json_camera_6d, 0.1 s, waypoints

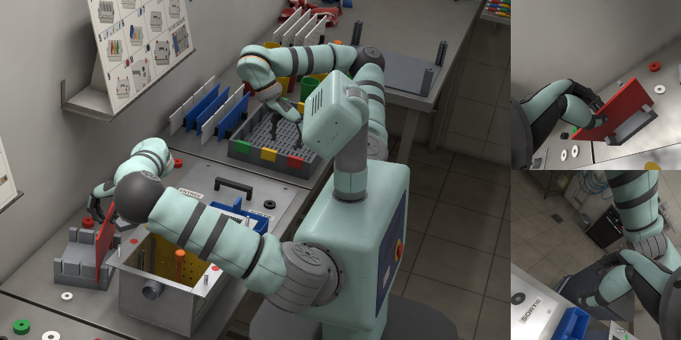R 72 -71 2039, -11 84 52, 89 31 -32, 48, tips 13 9 105, 20 70 106, 6 70 106. L -325 106 1863, -11 84 53, 99 14 -3, 11, tips 13 -27 104, 20 -51 105, 6 -51 105. Base. Camera 1256, 11 -84 -53
{"right": {"position": [0.072, -0.071, 2.039], "rotation": [0.435, -0.435, 0.788, 0.894, 0.313, -0.321], "gripper": 0.048, "thumb": [0.013, 0.009, 0.105], "index": [0.020, 0.070, 0.106], "middle": [0.006, 0.070, 0.106]}, "left": {"position": [-0.325, 0.106, 1.863], "rotation": [0.098, -0.519, 0.849, 0.989, 0.142, -0.027], "gripper": 0.011, "thumb": [0.013, -0.027, 0.104], "index": [0.020, -0.051, 0.105], "middle": [0.006, -0.051, 0.105]}, "base": [0.000, 0.000, 0.000]}

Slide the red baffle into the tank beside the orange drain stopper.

{"right": {"position": [0.073, -0.071, 2.039], "rotation": [0.434, -0.431, 0.791, 0.894, 0.315, -0.319], "gripper": 0.049, "thumb": [0.013, 0.008, 0.105], "index": [0.020, 0.069, 0.106], "middle": [0.006, 0.070, 0.106]}, "left": {"position": [-0.326, 0.109, 1.865], "rotation": [0.095, -0.515, 0.852, 0.989, 0.144, -0.023], "gripper": 0.006, "thumb": [0.013, -0.029, 0.104], "index": [0.020, -0.048, 0.105], "middle": [0.006, -0.048, 0.105]}, "base": [0.000, 0.001, 0.000]}
